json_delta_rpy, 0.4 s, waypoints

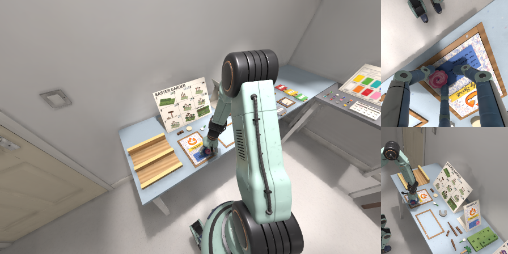R 362 -124 20, 1 13 -99, 87 49 8, 43, tips 0 -30 147, 25 14 146, -26 16 147. Base. Camera 40 172 734, 58 -32 -75, -48 -88 0

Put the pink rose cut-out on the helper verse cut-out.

{"arm": {"position": {"x": 0.4, "y": 0.8, "z": -4.0}, "rotation": {"roll": -0.4, "pitch": 0.2, "yaw": 0.0}, "grip": 0.34, "thumb": {"thumb_x": 0.0, "thumb_y": -3.2, "thumb_z": 0.1}, "index": {"index_x": 3.0, "index_y": 2.0, "index_z": 0.0}, "middle": {"middle_x": -2.6, "middle_y": 1.7, "middle_z": -0.4}}, "base": {"forward": 0.0, "left": 0.1, "turn_left": 0.0}}
